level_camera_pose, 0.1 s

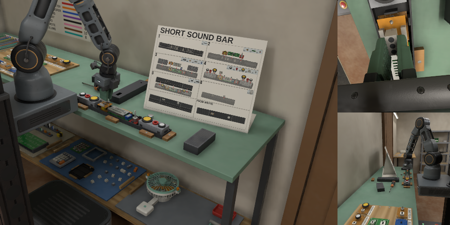R -241 620 1317, -14 98 10, 58 0 82, 13. Base. Camera 695, 2 46 89, 100 -4 0
R440655579486598510558500582013 B500500500

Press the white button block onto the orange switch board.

R440656579486598510558500582000
